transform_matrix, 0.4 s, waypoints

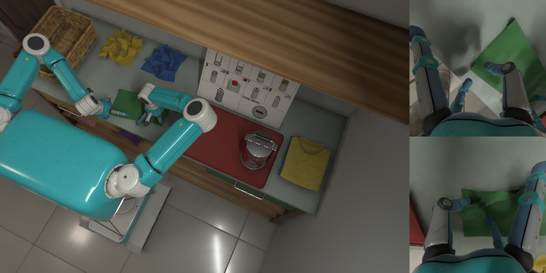R 394 -143 28, 0 -1 -100, 62 78 -1, 40, tips 0 -26 123, 96 0 109, 0 27 123, -96 0 109. L 324 72 40, 33 5 -94, 93 14 33, 35, tips 0 24 123, 95 0 109, 0 -24 123, -95 0 109. Base. Camera -44 -583 1330, 31 14 -94, 40 -92 0
right matrix: -0.783 0.622 0.003 0.394 0.622 0.783 -0.009 -0.143 -0.008 -0.005 -1.000 0.028; gripper: 0.040; thumb: 0.000 -0.026 0.123; index: 0.096 0.000 0.109; middle: 0.000 0.027 0.123; ring: -0.096 0.000 0.109
left matrix: -0.153 0.931 0.330 0.324 0.988 0.143 0.055 0.072 0.004 0.335 -0.942 0.040; gripper: 0.035; thumb: 0.000 0.024 0.123; index: 0.095 0.000 0.109; middle: 0.000 -0.024 0.123; ring: -0.095 0.000 0.109
base: 0.000 0.000 0.000

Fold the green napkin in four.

right matrix: -0.783 0.623 0.003 0.393 0.623 0.783 -0.008 -0.144 -0.007 -0.005 -1.000 0.040; thumb: 0.000 -0.027 0.123; index: 0.096 0.000 0.108
left matrix: -0.104 0.945 0.310 0.319 0.994 0.094 0.047 0.085 0.016 0.313 -0.950 0.070; index: 0.097 0.000 0.108; middle: 0.000 -0.024 0.122; ring: -0.097 0.000 0.108
